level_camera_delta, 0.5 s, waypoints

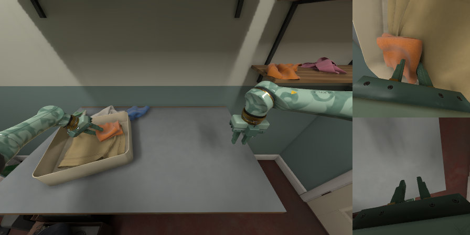R 261 389 312, 0 100 0, 100 0 -8, 31. L -452 498 469, 41 84 36, -81 51 -28, 32. Base. Head 0 40. Camera 557, 0 64 77, 100 0 0

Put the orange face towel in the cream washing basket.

R500500500 L487457490500500499500 B500500500 E499499
